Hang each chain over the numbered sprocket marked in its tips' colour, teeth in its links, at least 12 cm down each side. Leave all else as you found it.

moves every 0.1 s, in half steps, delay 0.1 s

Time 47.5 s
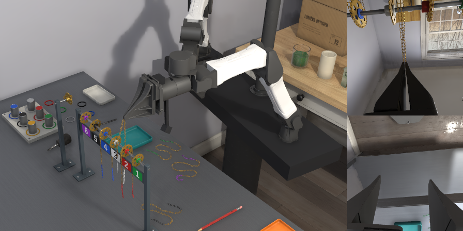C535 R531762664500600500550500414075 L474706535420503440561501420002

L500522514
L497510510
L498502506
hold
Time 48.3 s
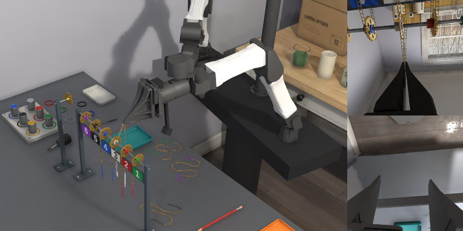C535 R531762664500600500550500414075 L474711537421507440561501420002

hold
hold
hold
hold
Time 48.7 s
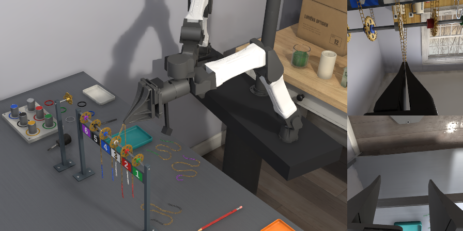C535 R531762664500600500550500414075 L474711537421507440561501420002

hold
hold
hold
hold
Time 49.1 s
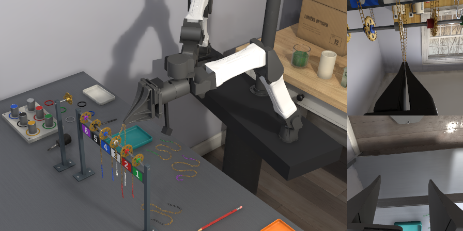C535 R531762664500600500550500414075 L474711537421507440561501420002

L500492503
hold
hold
L499492502
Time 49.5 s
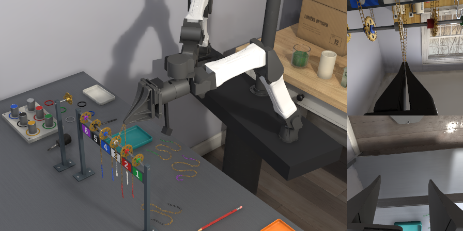C535 R531762664500600500550500414075 L474711537421507440561501420002

L498494499
L493498500502502501500
L486502500
L482504494500500500500
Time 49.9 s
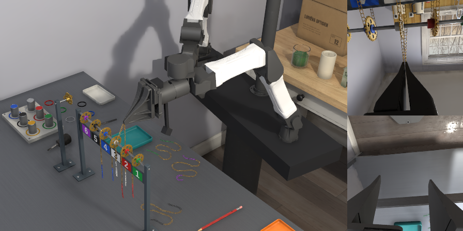C535 R531762664500600500550500414075 L473711537420507440560501420002

L484508484500496500500
L482510480501496498500
L477510484501496498500
L474510484
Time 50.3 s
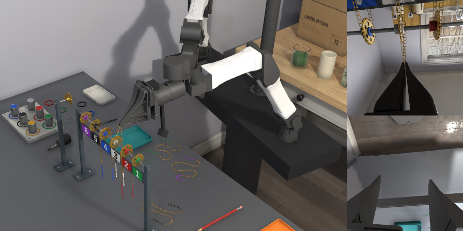C535 R531762664500600500550500414075 L470712534421507439561501421002

L478512479500496500500
L474514481500496500500
L476516478
L478518479500496500500
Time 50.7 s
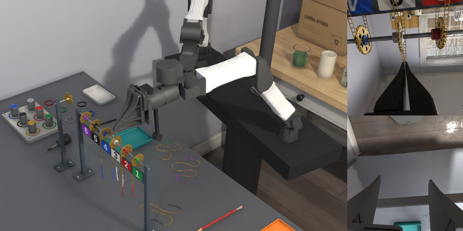C535 R531762664500600500550500414075 L467714531423507437563501422002

L478522487
L486518485
L489514492499498502500
hold
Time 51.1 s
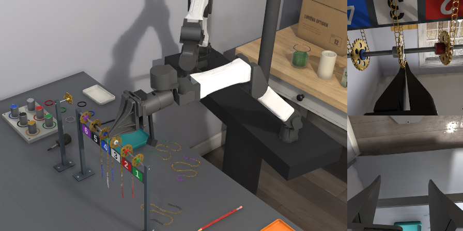C535 R531762664500600500550500414075 L464718529423508436564501423002

hold
hold
hold
hold
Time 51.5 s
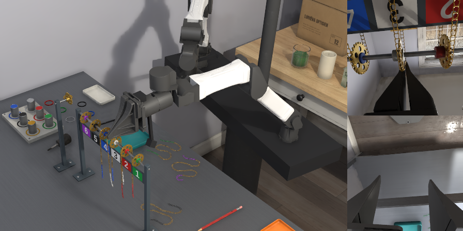C535 R531762664500600500550500414075 L463718528424508436564501423002

hold
hold
hold
hold
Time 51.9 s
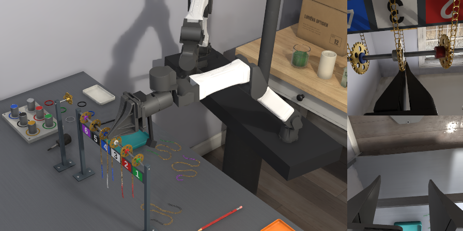C535 R531762664500600500550500414075 L463718528424508436564501423002

hold
hold
hold
hold
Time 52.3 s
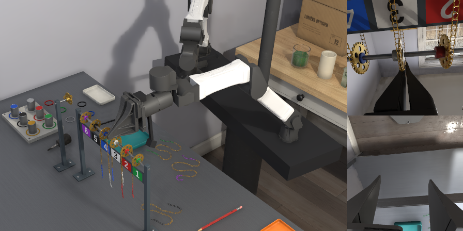C535 R531762664500600500550500414075 L463718528424508436564501423002

hold
hold
hold
hold
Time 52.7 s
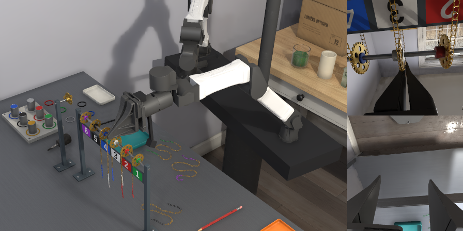C535 R531762664500600500550500414075 L463718528424508436564501423002

hold
hold
L497502498500498500508
hold
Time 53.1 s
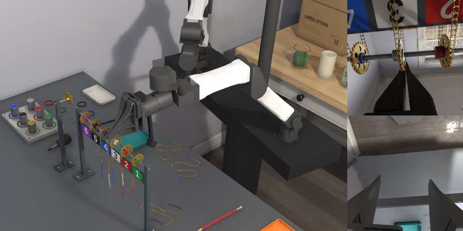C535 R531762664500600500550500414075 L463718529424508436564501423002

hold
hold
L500500500
L502496504499500502500
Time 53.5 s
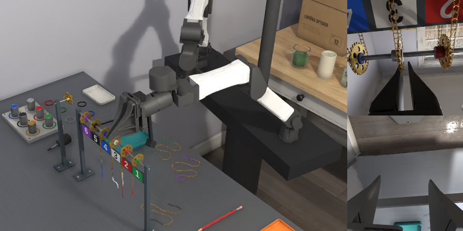C535 R531762664500600500550500414075 L463718528424507436565501424009

L506490509
L516484516499500502500
L524474525
L535474537
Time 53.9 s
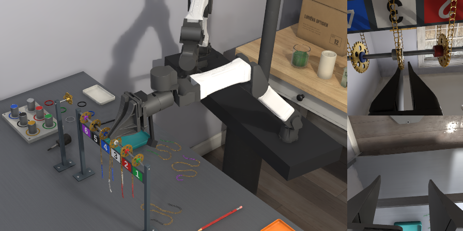C535 R531762664500600500550500414075 L465717530424507436565501424009

L545476547500500503500
L547500558509502501500
L543528567520502499506
L529566577538500495500
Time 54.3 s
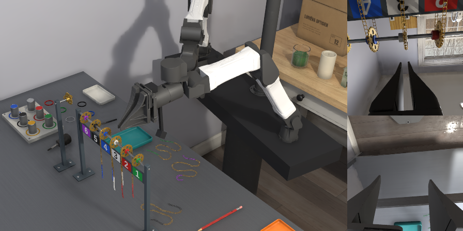C535 R531762664500600500550500414075 L471715538423508437564503423009

L516592585553496491500
L502610590565492488500
L499618595571488487500
L505614599572482485500
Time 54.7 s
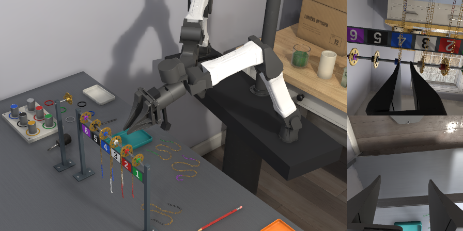C535 R531762664500600500550500414075 L474731552425531441566524429015

L514610601569478483500
L526602605567472482500
L535596603564468479500
L541586601559462476500
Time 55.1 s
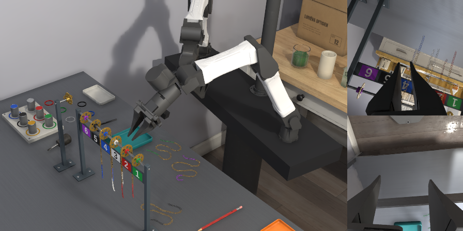C535 R531762664500600500550500414075 L476749569437561451577542452015

L548580598554458472500
L556574597549452469500
L565566595544448465500
L573556591538444463500
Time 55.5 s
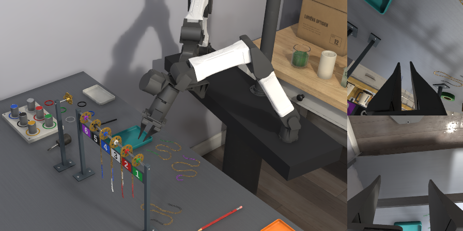C535 R531762664500600500550500414075 L485763586460583462592538487015

L578548587529442462500
L582542578522442462500
L583540566513442460500
L571536548507448463500
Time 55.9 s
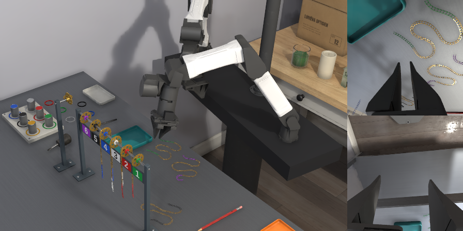C535 R531762664500600500550500414075 L498771601492595470596515524015

L556534532500456468500
L536528518499468477500
L521520508498480486500
hold
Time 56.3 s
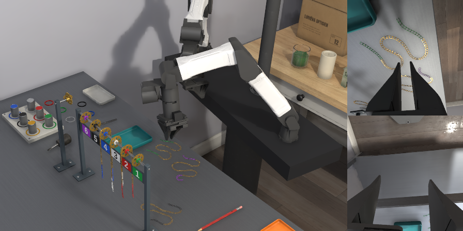C535 R531762664500600500550500414075 L508776606516595473588498547015

L502506501
hold
hold
L500504500500500497494
hold
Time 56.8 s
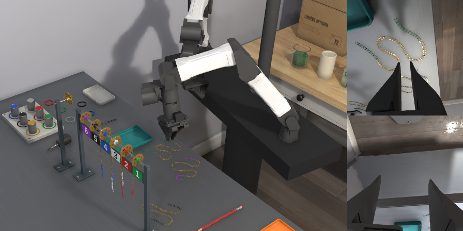C535 R531762664500600500550500414075 L509777606518594473587497549015

hold
hold
hold
hold
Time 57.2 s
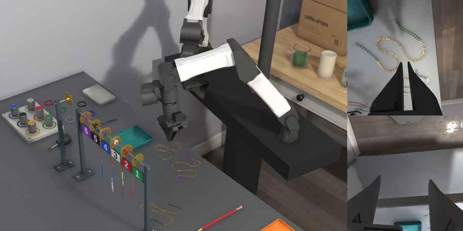C535 R531762664500600500550500414075 L509777606519594473587497549008

hold
hold
L499502502500500500505
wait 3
L500502500500500500496
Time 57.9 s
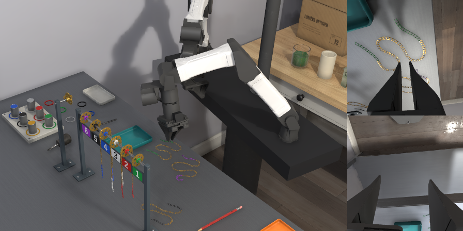C535 R531762664500600500550500414075 L508777606519594473587497549013

hold
hold
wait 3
L499512502500500500507
L498522503
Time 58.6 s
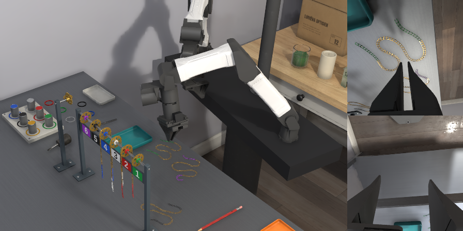C535 R531762664500600500550500414075 L508777606519594473587497549008

L497534505
L497540508
L498542506501500498500
L499538504
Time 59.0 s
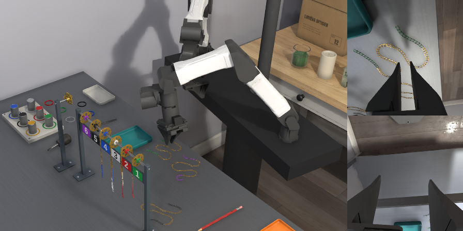C535 R531762664500600500550500414075 L508782607518595473587497549015

L500530503
L502522501
L500516503
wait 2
L502516504501500498490
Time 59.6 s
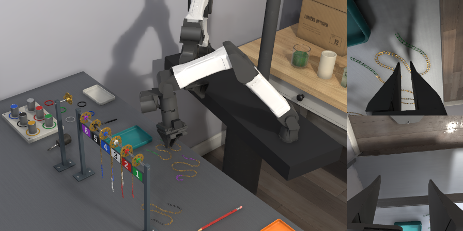C535 R531762664500600500550500414075 L507785607518595473587497549015

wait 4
L503516502
hold
L502516504501500498500
hold
hold
L502512504
L502504501
L500492500
